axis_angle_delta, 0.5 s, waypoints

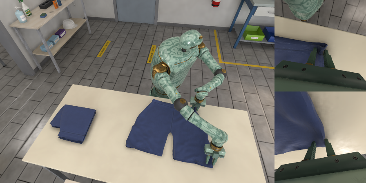R 752 -392 17, 25 -35 -90, 81 59 0, 30. L 433 -123 16, 1 1 -100, 81 59 1, 24. Base. Camera 734 -952 1106, -52 41 -75, 64 77 -3

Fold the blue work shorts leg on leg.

right position: 0.1 -0.1 -0.3; rotation: 0.93 0.17 0.32 0.1; gripper: 1.5
left position: 0.1 0.0 -0.3; rotation: 0.58 -0.81 0.00 0.6; gripper: 1.4
base: 0.0 0.0 0.0
